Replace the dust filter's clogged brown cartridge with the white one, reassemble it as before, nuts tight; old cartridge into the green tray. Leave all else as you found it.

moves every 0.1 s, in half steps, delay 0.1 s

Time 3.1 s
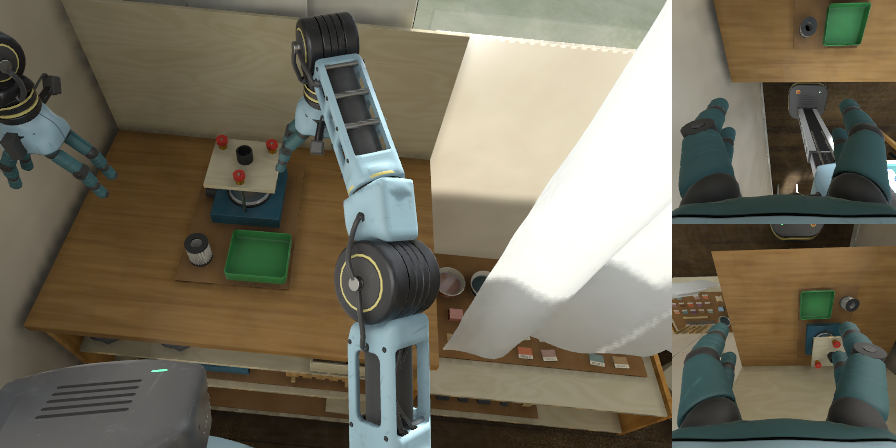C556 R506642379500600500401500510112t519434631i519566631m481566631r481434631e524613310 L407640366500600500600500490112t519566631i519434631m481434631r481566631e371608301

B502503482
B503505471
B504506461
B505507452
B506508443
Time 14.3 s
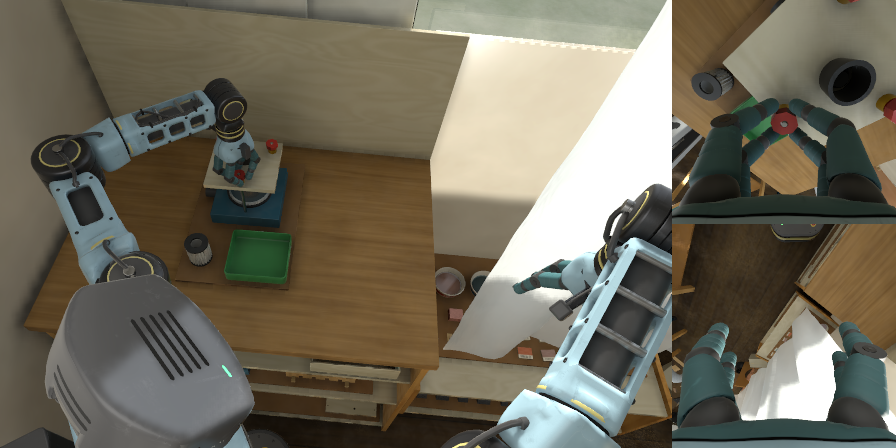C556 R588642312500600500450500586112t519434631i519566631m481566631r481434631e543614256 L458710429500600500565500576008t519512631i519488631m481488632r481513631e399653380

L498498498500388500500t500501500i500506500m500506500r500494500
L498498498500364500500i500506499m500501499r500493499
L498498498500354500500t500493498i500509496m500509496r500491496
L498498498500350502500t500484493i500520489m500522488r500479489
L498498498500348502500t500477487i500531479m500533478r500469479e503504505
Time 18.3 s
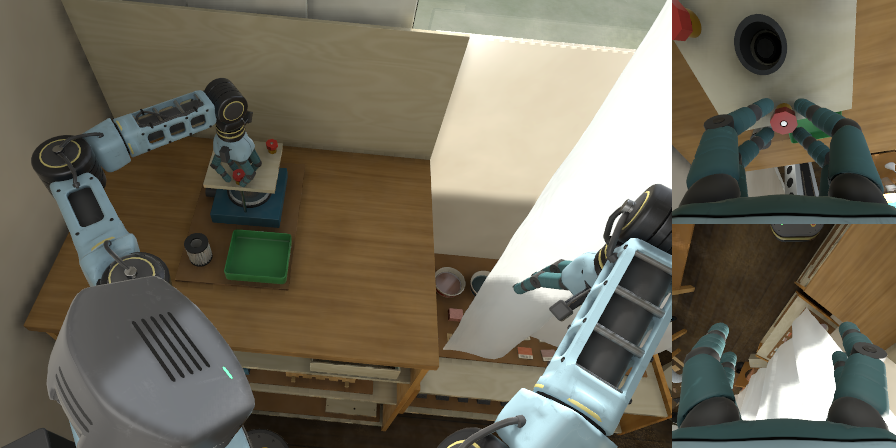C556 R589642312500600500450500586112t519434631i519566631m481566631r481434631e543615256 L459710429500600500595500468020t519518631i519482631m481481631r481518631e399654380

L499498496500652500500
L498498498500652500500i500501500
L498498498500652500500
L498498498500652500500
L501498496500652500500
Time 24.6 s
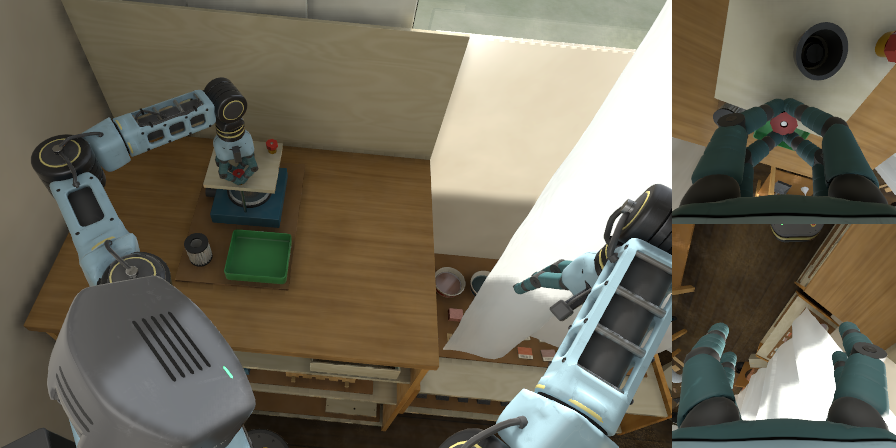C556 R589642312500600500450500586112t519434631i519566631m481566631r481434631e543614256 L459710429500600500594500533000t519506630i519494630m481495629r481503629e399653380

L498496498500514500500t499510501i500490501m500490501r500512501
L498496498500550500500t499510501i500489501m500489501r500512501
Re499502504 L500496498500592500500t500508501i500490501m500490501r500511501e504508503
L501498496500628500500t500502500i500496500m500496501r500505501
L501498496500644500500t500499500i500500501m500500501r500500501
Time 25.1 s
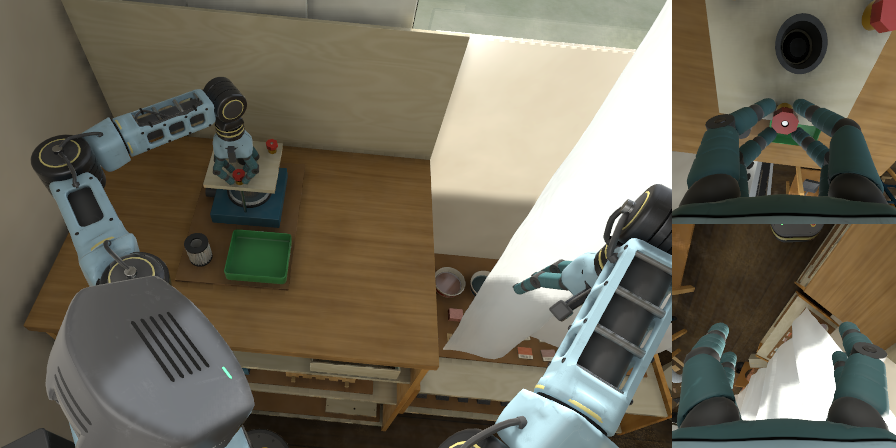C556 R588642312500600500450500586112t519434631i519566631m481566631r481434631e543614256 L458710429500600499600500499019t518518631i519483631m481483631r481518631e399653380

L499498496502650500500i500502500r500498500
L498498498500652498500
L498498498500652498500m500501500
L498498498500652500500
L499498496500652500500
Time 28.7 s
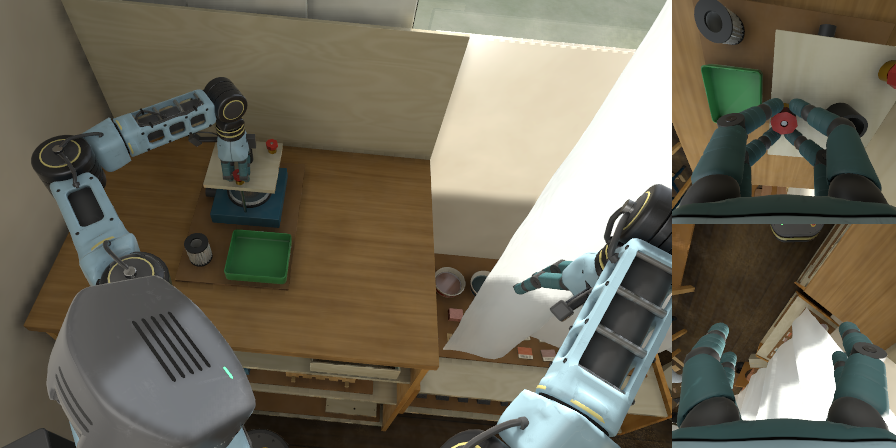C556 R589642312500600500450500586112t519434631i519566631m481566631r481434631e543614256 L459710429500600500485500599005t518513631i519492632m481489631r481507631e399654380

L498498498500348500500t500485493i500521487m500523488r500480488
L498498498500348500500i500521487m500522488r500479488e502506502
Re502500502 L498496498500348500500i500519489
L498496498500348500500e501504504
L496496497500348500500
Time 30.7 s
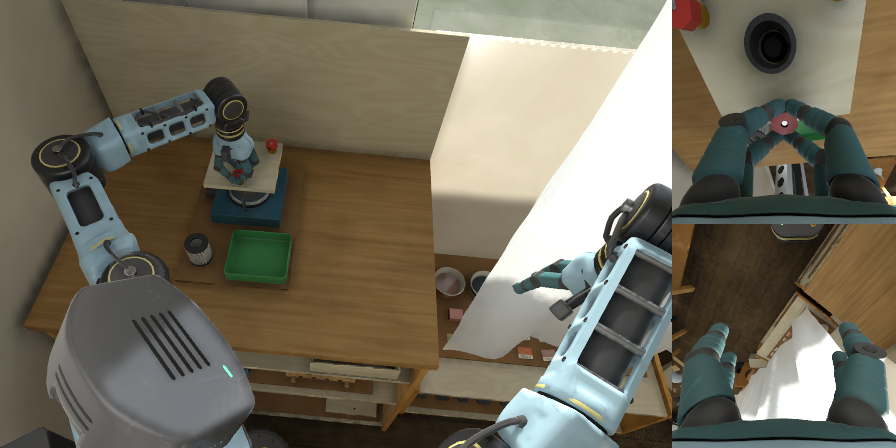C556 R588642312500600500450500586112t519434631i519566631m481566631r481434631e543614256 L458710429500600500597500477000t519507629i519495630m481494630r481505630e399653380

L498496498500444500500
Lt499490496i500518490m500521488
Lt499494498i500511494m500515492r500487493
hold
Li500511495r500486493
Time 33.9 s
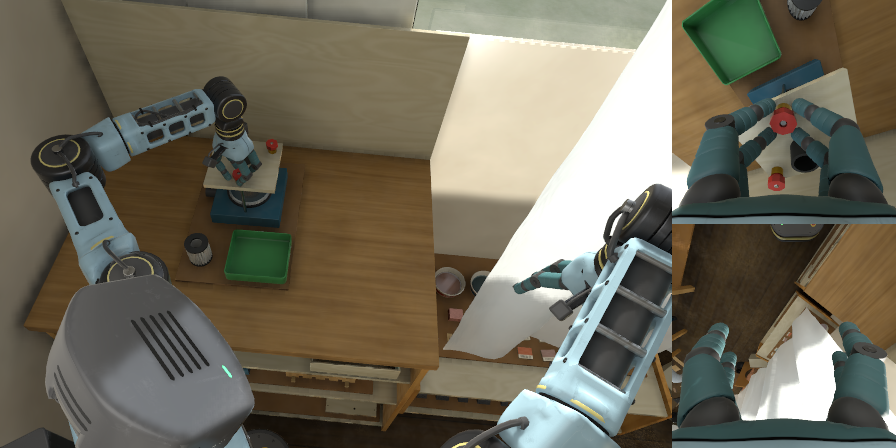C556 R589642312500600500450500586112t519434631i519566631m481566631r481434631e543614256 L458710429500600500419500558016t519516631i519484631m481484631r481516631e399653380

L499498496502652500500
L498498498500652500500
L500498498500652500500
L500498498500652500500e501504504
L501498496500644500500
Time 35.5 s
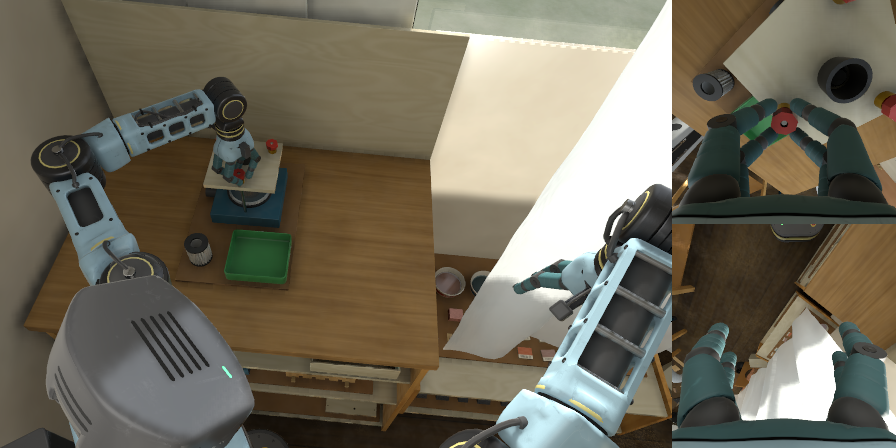C556 R589642312500600500450500586112t519434631i519566631m481566631r481434631e543614256 L459710429500600500566500575011t519513631i519486631m481486631r481514631e399654380

L499496496500386500500t500495500i500504501m500504501
L498498498500362500500t500495500i500504501m500504501r500496501
L498498498500352500500t500495499i500505500m500505500r500496500e503504505
Re500498502 L498498498500348500500i500506499m500506499r500495500
L499498496500348500500t500498499i500503499m500503499r500498499e503504505
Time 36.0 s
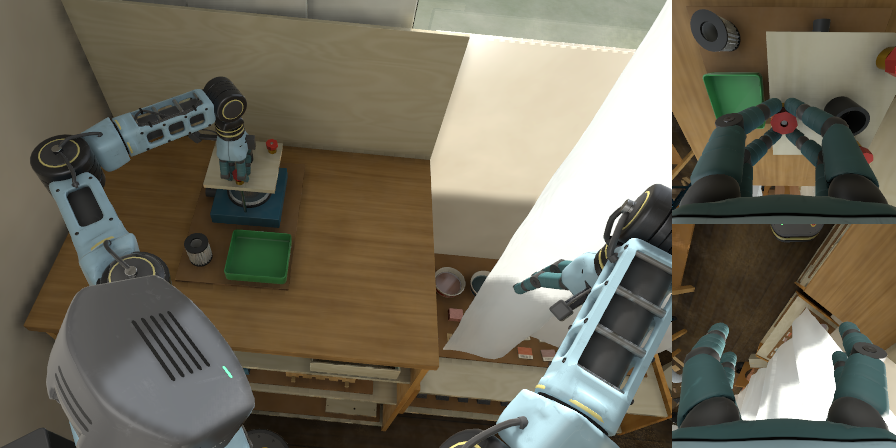C556 R589642312500600500450500586112t519434631i519566631m481566631r481434631e543614256 L458709429500600500496500600001t519508632i519490632m481491632r481510631e399653380

L499498496500348500500t499492497i500511495m500511495r500490496
L499498496500348500500t499487494i500519490m500519490r500482491
L498498498500348500500t500484491i500523486m500524486r500477487
L499498496500348500500i500522487r500479488
L499496496500348500500e503504505
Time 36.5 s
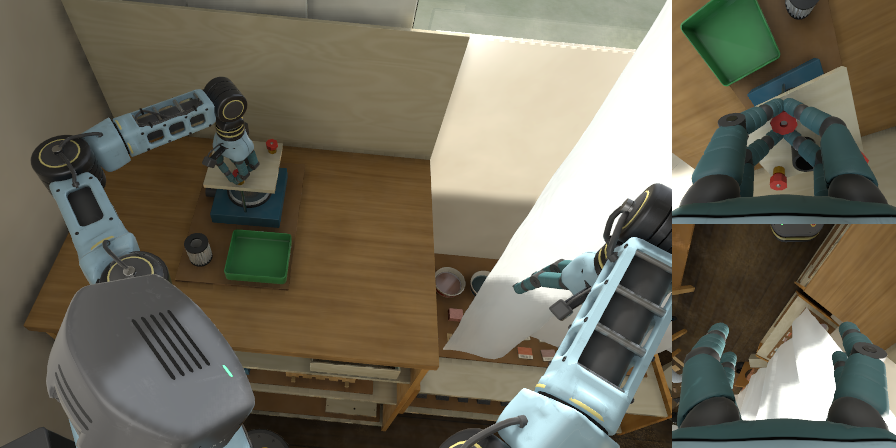C556 R589642312500600500450500586112t519434631i519566631m481566631r481434631e543614256 L458709429500600500409500541000t519505631i519494631m481494631r481505630e399653380

L499496496500348500500t499488494i500520489m500521488
L499496496500348500500
L499496496500348500500
L499496496500348498500
L499496496500348498500
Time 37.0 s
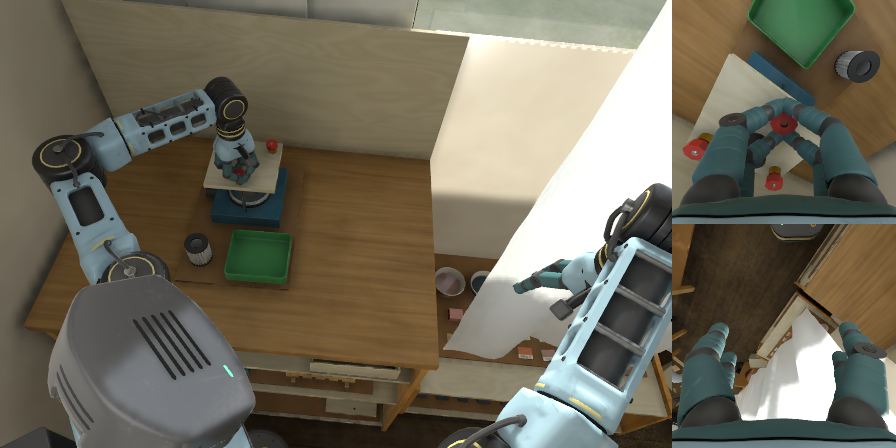C556 R589642312500600500450500586112t519434631i519566631m481566631r481434631e543614256 L459710429499600500423499436000t520503629i519495630m481495630r481504630e399654380

Re499502506 L499496496500348500500e502506502
L499496496500348500500
L499496496500348500500
L499496496500348500500
L499496496500348500500
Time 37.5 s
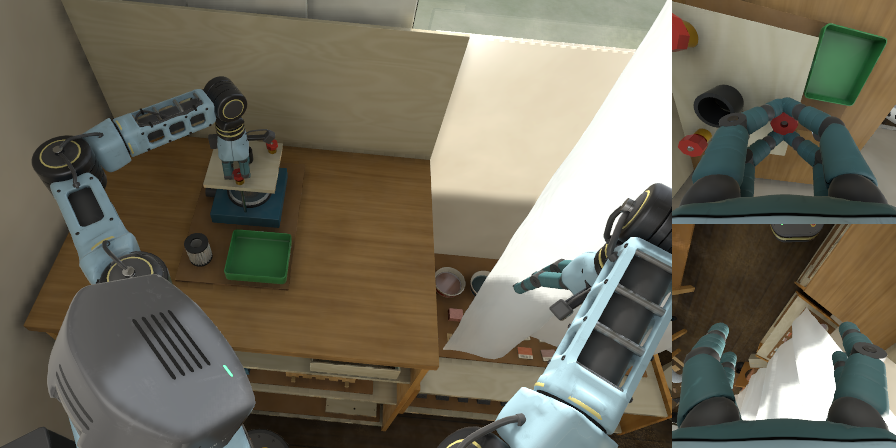C556 R589642312500600500450500586112t519434631i519566631m481566631r481434631e543614256 L458710429500600500523500403000t520503630i519495630m481495630r481504630e399654380

L499496496500348500500
L499496496500348502500
L499496496500348502500
L499496496500348500500e501504504
L499496496502374500500
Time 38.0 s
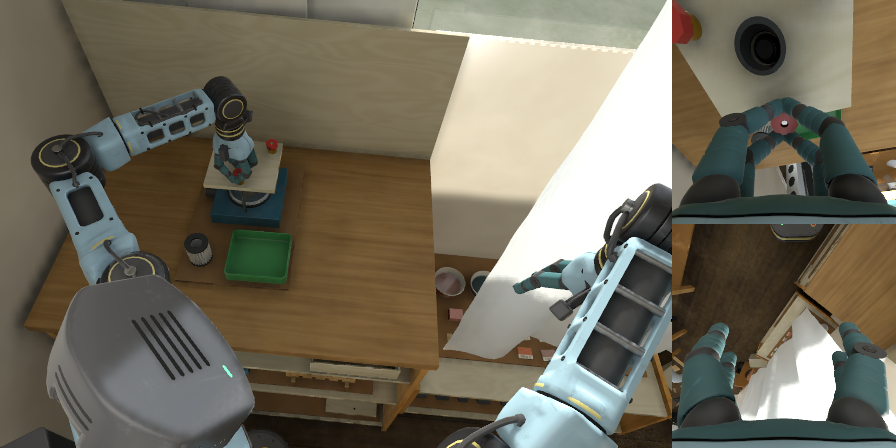C556 R589642312500600500450500586112t519434631i519566631m481566631r481434631e543614256 L458709429500600500594500466000t520503630i519495630m481495630r481504630e399653380

L499496496500422500500
L499496496500464500500
L498496498500490500500
hold
hold
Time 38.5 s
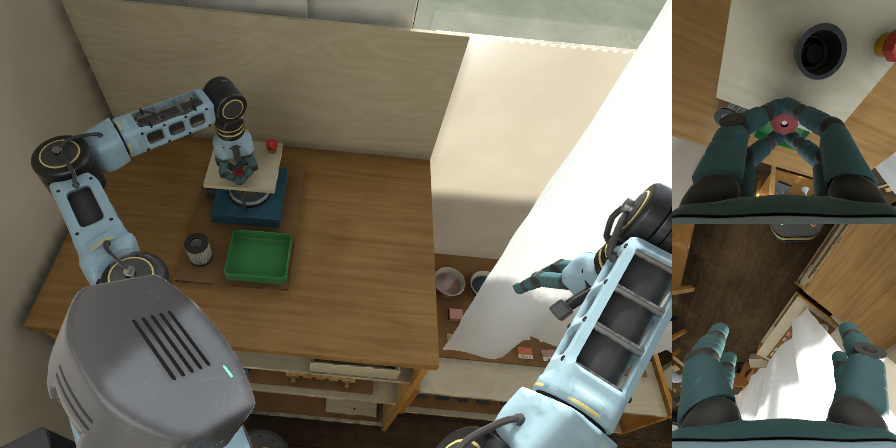C556 R589642312500600500450500586112t519434631i519566631m481566631r481434631e543614256 L458709429500600500594500533000t520503630i519495630m481496630r481504630e399654380

L498496498500502500500t499490495i500517490m500517490r500484491
L498496498500504500500t499499498i500506496m500506496r500495496
L499496496500506500500t499509501i500493500m500493500r500507501
L501496496500514500500t499513501i500489501m500489501r500511501
L501496496500550500500t499513501i500488501m500488501r500511501
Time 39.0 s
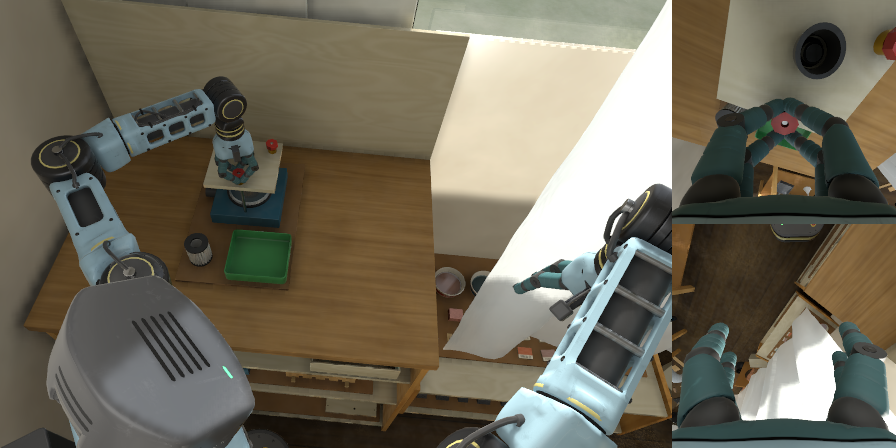C556 R588642312500600500450500586112t519434631i519566631m481566631r481434631e543614256 L458709429500600500595500531000t520508630i519493630m481493630r481508630e399654380

L500496498500592500500t499509501i500489501m500490501r500510501
L498498498500626500500t499502501i500495501m500496501r500504501
L498498498500644500500i500500501m500500501r500500501
L499498496500650498500i500502500m500501500r500498500
L499498496500652498500t500499500e500504502
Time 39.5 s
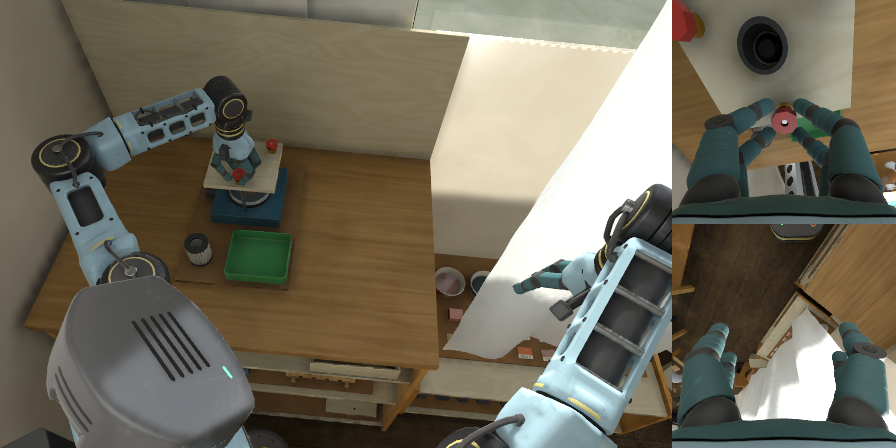C556 R589642312500600500450500586112t519434631i519566631m481566631r481434631e543614256 L458709429500600500591500458018t519517631i519482632m481483632r481517632e399653380

Re502498498 L499498496500652498500
L498498498500654500500m500501500e503504505
L500498498500654500500
L500498498500654500500
L500498498500652500500
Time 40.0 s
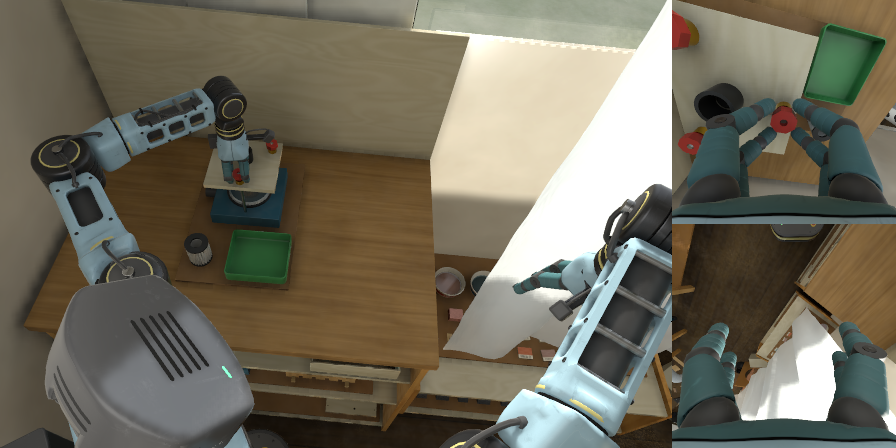C556 R588642312500600500450500586112t519434631i519566631m481566631r481434631e543614256 L458709429500600500501500400017t519516631i519484631m481484631r481516631e399653380

L499498496500652500500
L499498496500652500500e502504502
Re502502502 L499498496500654498500
L498498498500654498500
L500498498500654500500e503502505
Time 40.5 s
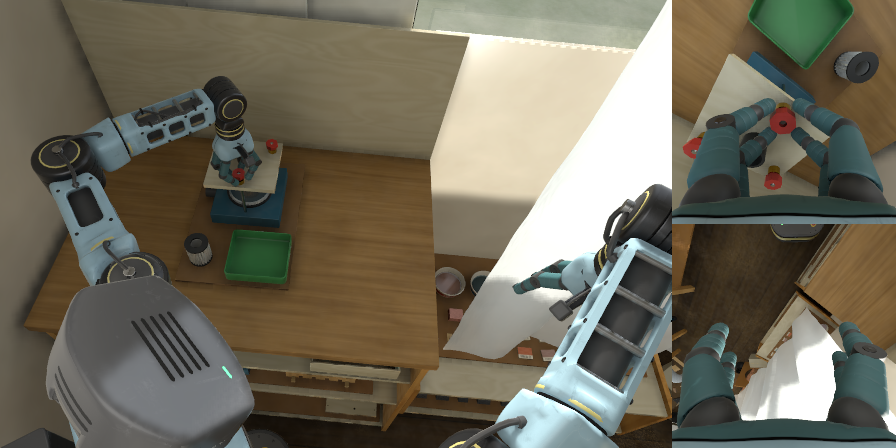C556 R588642312500600500450500586112t519434631i519566631m481566631r481434631e543614256 L458709429500600500416500445017t519516631i519484631m481484631r481516631e399654380

L498498498500652500500
L501498496500652500500
L501498496500652500500
L501498496502652500500
L498498498502654500500
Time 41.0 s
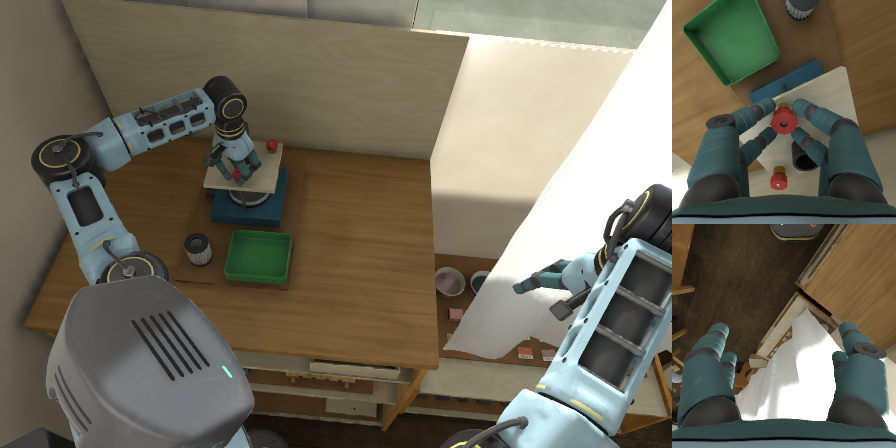C556 R588642312500600500450500586112t519434631i519566631m481566631r481434631e543614256 L458709429500600499420500560017t519516631i519484631m481484631r481516631e399653380

L498498498500646500500e500504502
L498498498500604500500
hold
hold
L499498496500504500500
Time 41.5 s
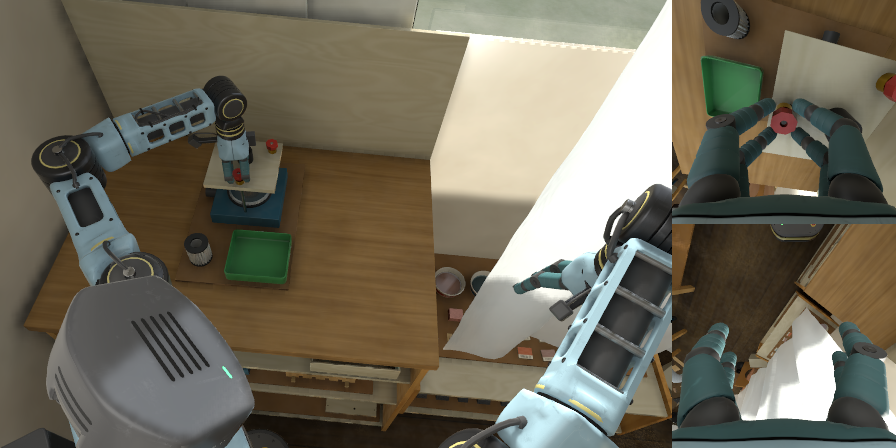C556 R589642312500600500450500586112t519434631i519566631m481566631r481434631e543614256 L458709429500600500486500599017t519516631i519484631m481484631r481516631e399654380

hold
hold
hold
L500500498500498500500t500494500i500505500m500506500r500495500
L500500498500488500500
L501500496500448500500t500494500i500505500m500506500r500495500
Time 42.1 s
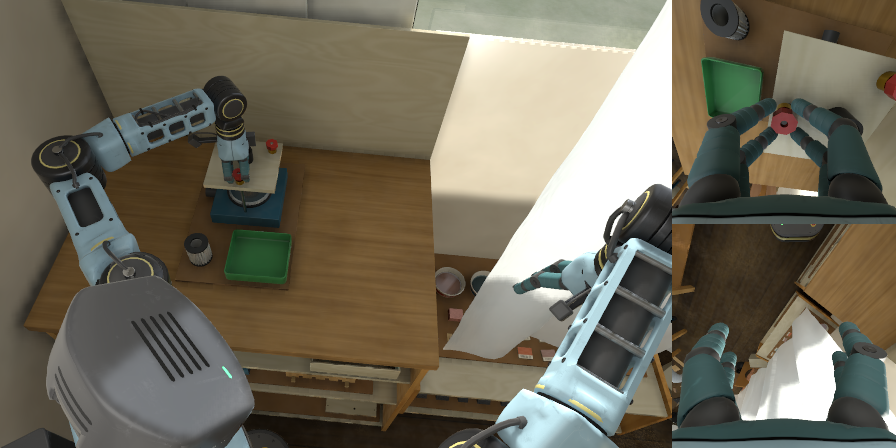C556 R588642312500600500450500586112t519434631i519566631m481566631r481434631e543614256 L458709429500600500487500599012t519513631i519486631m481487631r481514631e399654380

L499498496502404500500t500494500i500505500m500501500r500495500
L499498496502370500500t500494499i500505500r500495500
L498496498500354500500t500494499i500505500r500495500
Re499502504 L499496496500348500500i500506500r500495500e502506502
L499498496500348500500t500496498i500505498m500507498r500495498
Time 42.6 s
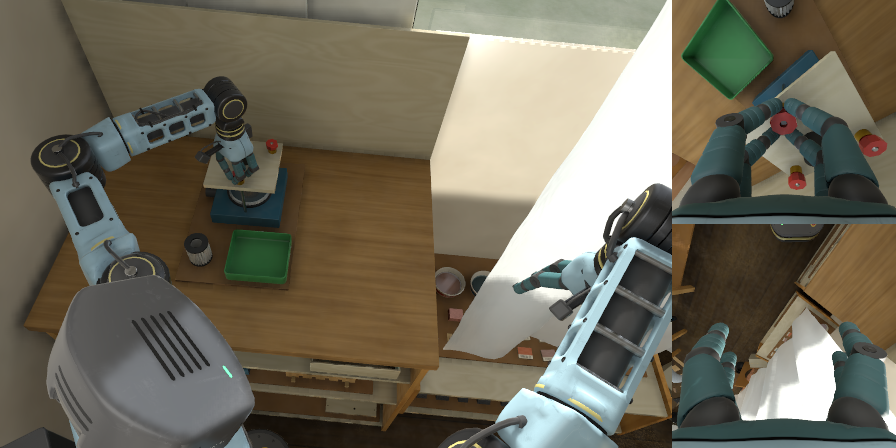C556 R588642312500600500450500586112t519434631i519566631m481566631r481434631e543614256 L458709429500600500429500571001t519508632i519491632m481488632r481509632e399653380

L501498496500348500500t500493497i500510495m500512495r500491495
L501498496500348500500t500491495i500513492m500515493r500487493
L501496496500346500500i500513493m500512494
L499496496500346500500t500491496i500513494m500513494
L499496496500346500500
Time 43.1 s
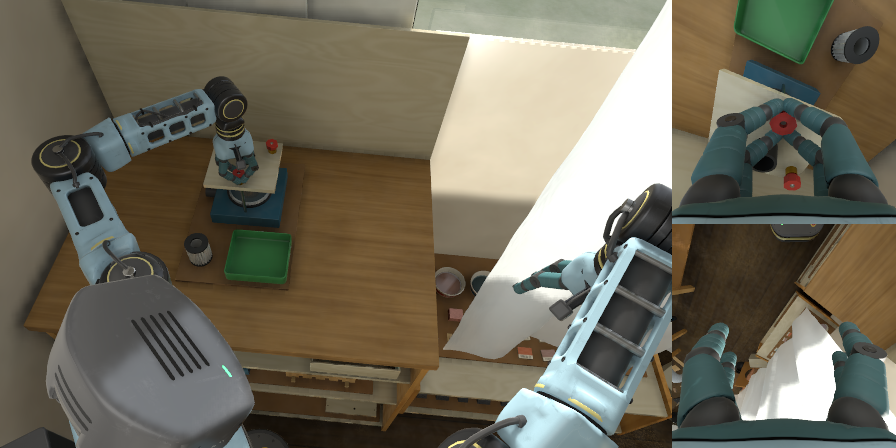C556 R588642312500600500450500586112t519434631i519566631m481566631r481434631e543614256 L458709429500600500405500467000t519505631i519493631m481492630r481506630e399654380

L498496498502346500500
L498496498502346500500e500504502
Re502498502 L498496498502348500500
L498496498500348500500e501504504
L498496498500348500500
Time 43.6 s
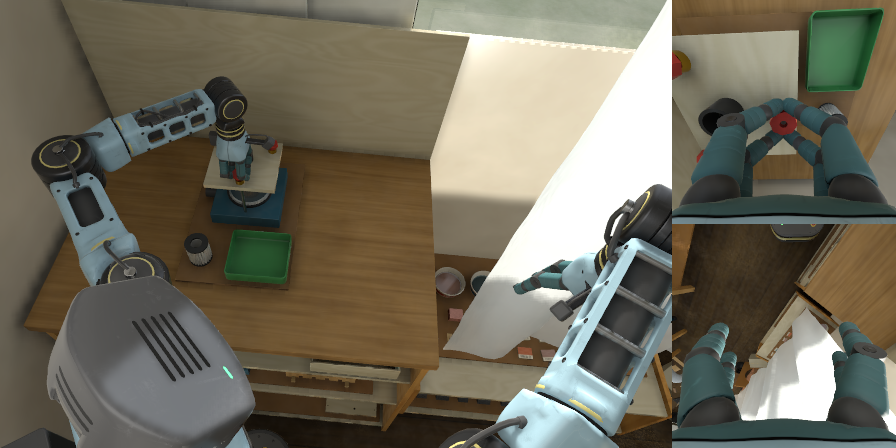C556 R589642312500600500450500586112t519434631i519566631m481566631r481434631e543614256 L458709429500600500499500400000t519505631i519493631m481493630r481506630e399654380

L499496496500346500500
L499498496502346500500
L499498496502346500500
L499498496500348500500e501502504
L499498496500348500500
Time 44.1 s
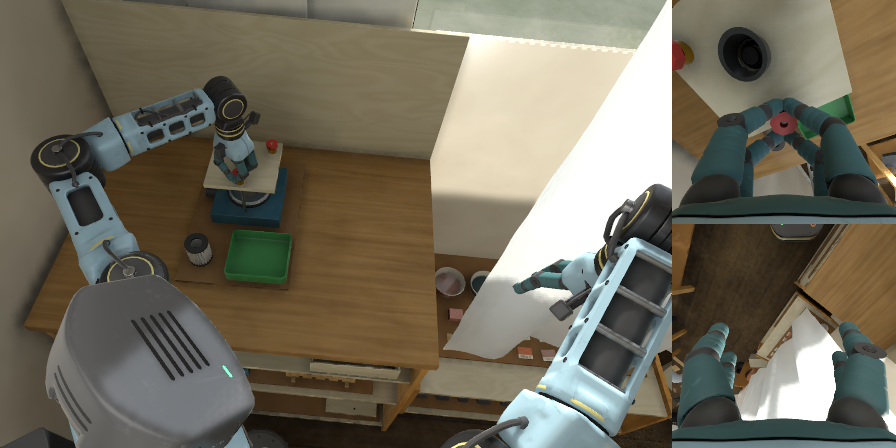C556 R589642312500600500450500586112t519434631i519566631m481566631r481434631e543614256 L458709429500600500590500456000t520505631i519493631m481494630r481505630e399653380

L498496498500356500500
L498494498500396500500
L499490496500444500500
L499484496
L501480496
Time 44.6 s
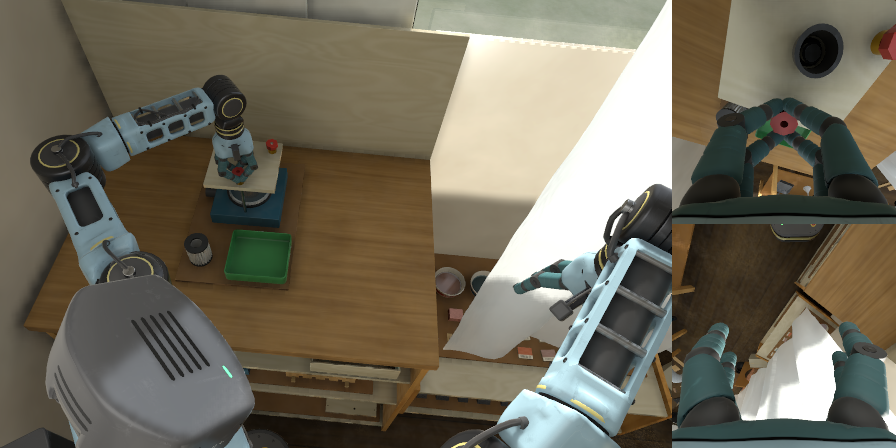C556 R589642312500600500450500586112t519434631i519566631m481566631r481434631e543614256 L458708429500600500595500532000t520505631i519493631m481494630r481505630e399653380

L500478498
L498478498
L498484498
hold
hold
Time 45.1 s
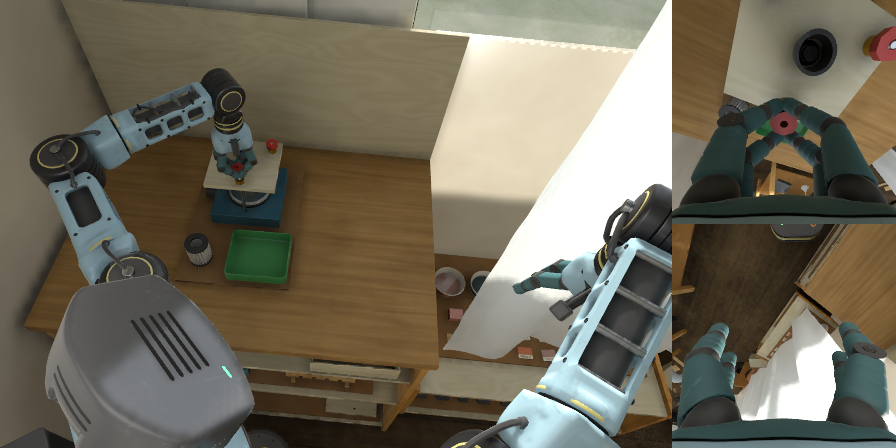C556 R588642312500600500450500586112t519434631i519566631m481566631r481434631e543614256 L458705429500600500594500533000t520505631i519493631m481494630r481505630e399653380

hold
L513486494500540500500
L530476488500578500500
L563474483502610500500
L591484475502618500500
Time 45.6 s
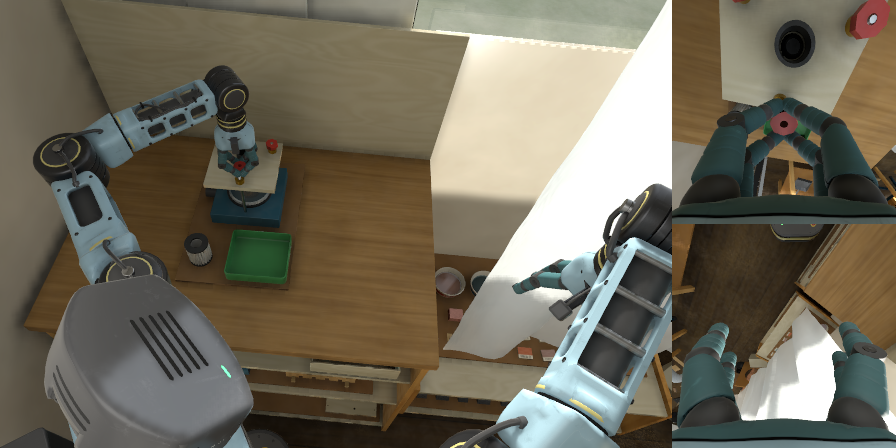C556 R588642312500600500450500586112t519434631i519566631m481566631r481434631e543614256 L461702429500600500600500507000t520505631i519493631m481494630r481505630e400653381

L616496471500620500500
L626508469500620500500
L628526469500620498500
Re499502504 L622546468500622498500e590506532
L612568471500622498500
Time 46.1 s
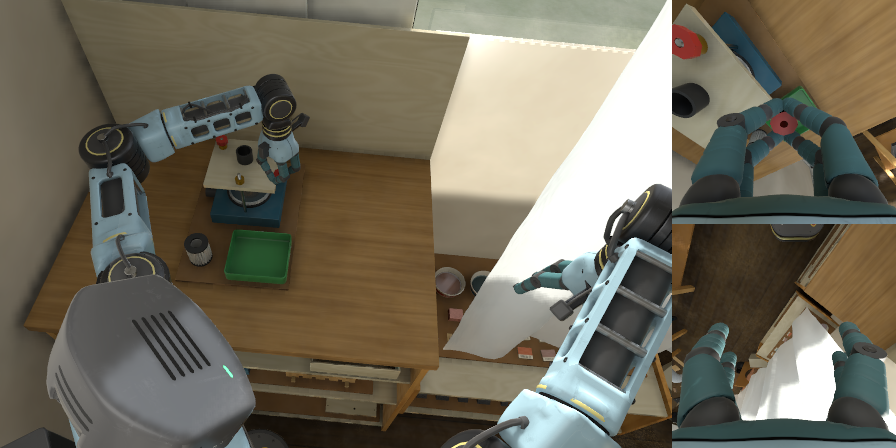C556 R589642312500600500450500586112t519434631i519566631m481566631r481434631e543614256 L486704423499600500569500427000t520505631i519493631m481494630r481505630e415654388

L601582473500620498500
L591596475500620498500
L582606478500620498500
L563616483500622498500
L543626486500620498500
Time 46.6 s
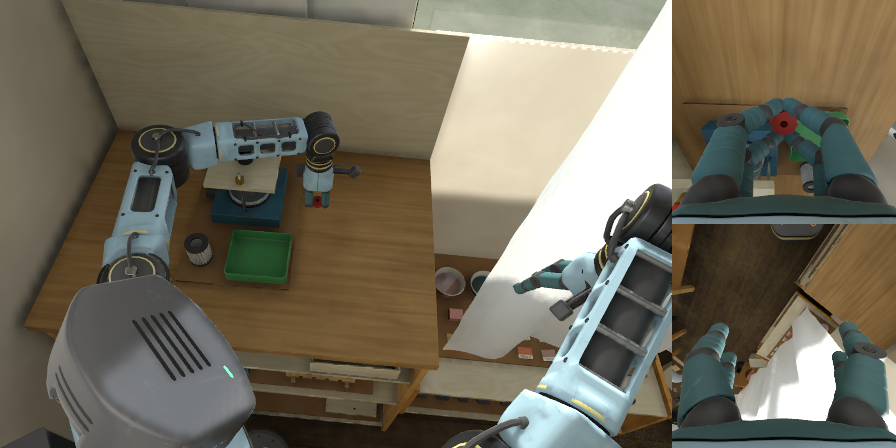C556 R589642312500600500450500586112t519434631i519566631m481566631r481434631e543613256 L507723418499600499487499401000t520505631i519493631m481494630r481505630e433658392

L522632491500620498500e543538495
L507630495500620498500e539538494
L500614498500620498500
L496594499502612498500
L496566499502580498500
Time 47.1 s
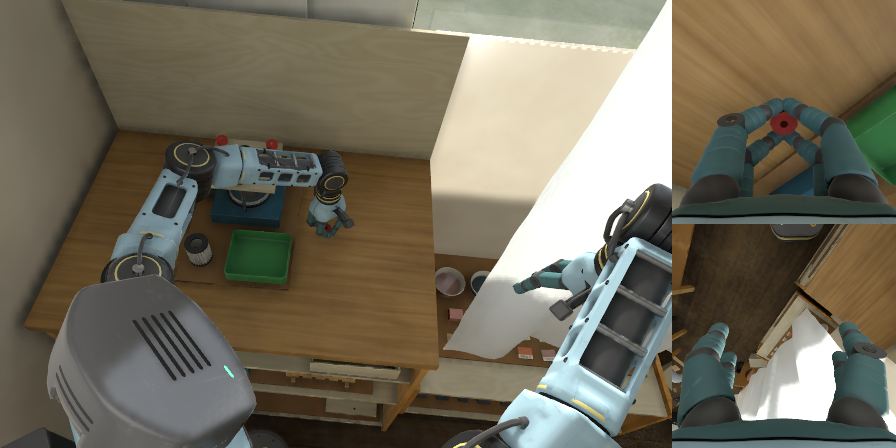C556 R589642312500600500450500586112t519434631i519566631m481566631r481434631e543613256 L511749417499600499415499447000t520505631i519493631m481494630r481505630e444666392

L496544497
L498522498500514498500
L498508498
hold
hold
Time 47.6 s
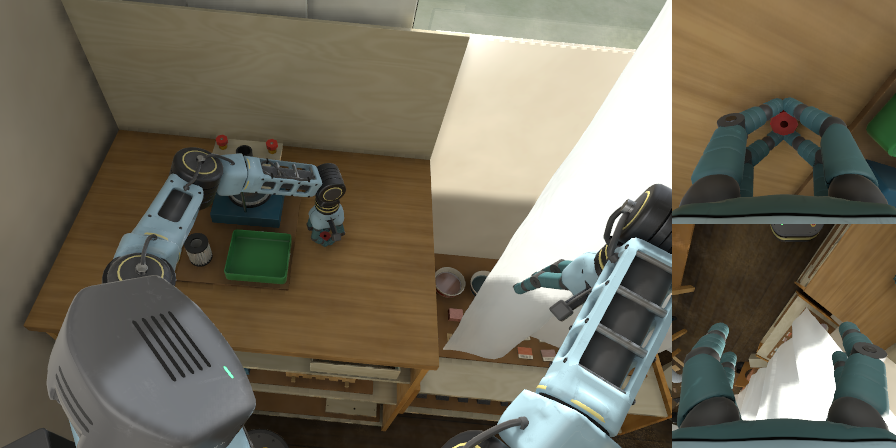C556 R588642312500600500450500586112t519434631i519566631m481566631r481434631e543613256 L511757417500600500404500472000t520505631i519493631m481494630r481505630e446670391

hold
Lt499494498i500498500r500502500
hold
Li500498500r500502500
Lt499496498i500498500m500506497r500502500
Lm500504498
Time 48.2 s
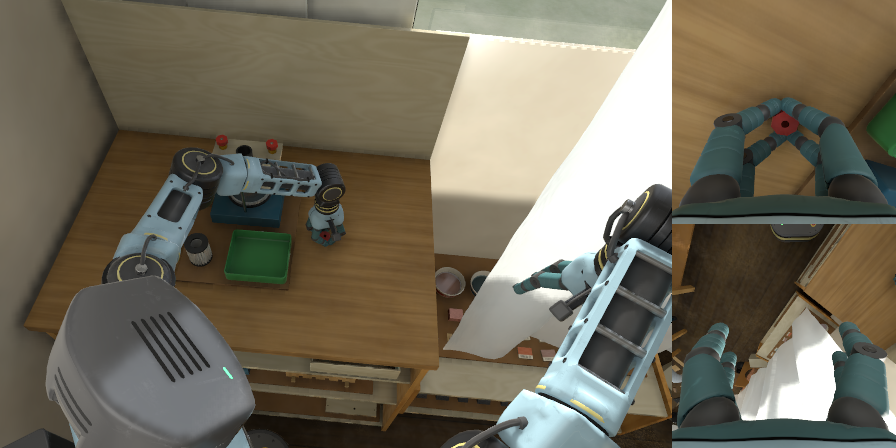C556 R588642312500600500450500586112t519434631i519566631m481566631r481434631e543614256 L511757417500600500404500472000t520503630i519490631m481498628r481509631e446670391

Lt499498499i500498500r500502500
Lm501503499
hold
hold
Lt499499500i500499500m500502499
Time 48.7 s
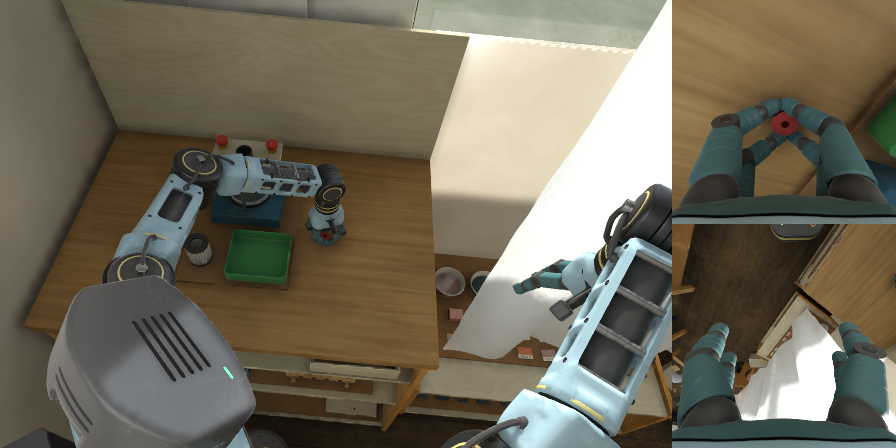C556 R588642312500600500450500586112t519434631i519566631m481566631r481434631e543614256 L511757417500600500404500472000t520503630i519489630m481497629r481510630e446670391

Lt500501500i500501500m500500499r500499500
L498498498t500502500i500498500m500498500r500502500
Lt500505500i500496500m500496500r500505500
Lt499515500i500488500m500488501r500512500
Lt498524500i500480500m500478501r500517501
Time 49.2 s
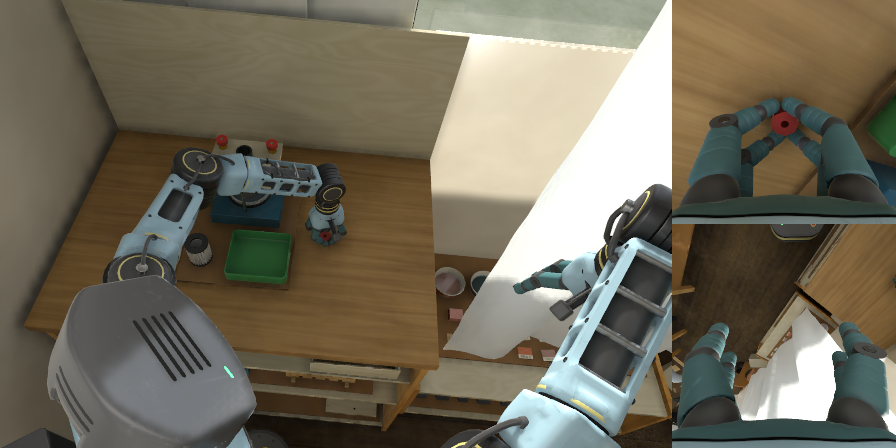C556 R589642312500600500450500586112t519434631i519566631m481566631r481434631e543614256 L511757417500600500404500471004t520507630i519487630m481494629r481513630e446670391

Lt498523500i500484501m500477501
Lm500488501r500511501
Lt500501500i500499500m500497500r500508500
Lt500495501i500502500m500502501r500506500
Li500503500r500505500
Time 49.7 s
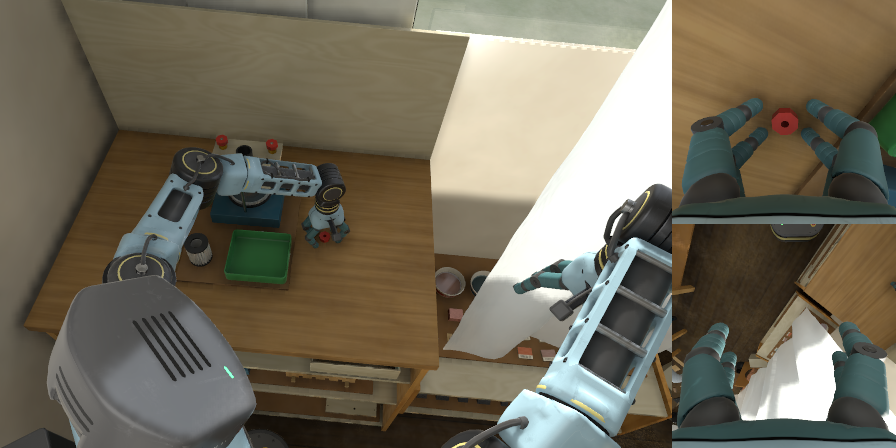C556 R589642312500600500450500586112t519434631i519566631m481566631r481434631e543613256 L511757417500600500404500471043t518529630i519471631m481474631r481529631e446670391

Li500503500r500501500
Li500504500r500496500
hold
Li500501500r500495500
Lt500498500i500502500m500503500r500499500
Lt500495499i500507499m500508498r500494499
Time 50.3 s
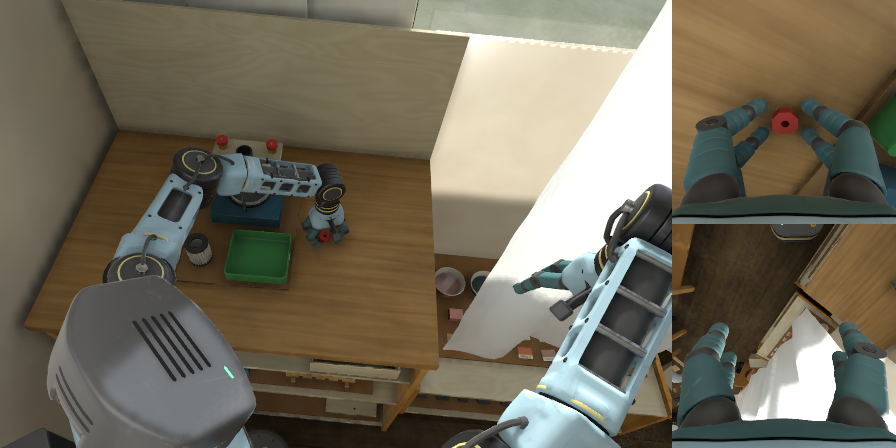C556 R589642312500600500450500586112t519434631i519566631m481566631r481434631e543613256 L511757417500600500404500471035t518526631i519475631m481474631r481529631e446670391

Lt500492498i500512497m500513497r500489498
Lt500495499i500508498m500508498r500492499
Lt500504501i500494501m500494501r500502501
L499490496500502500500i500491502
L499472496500506500500t500506501
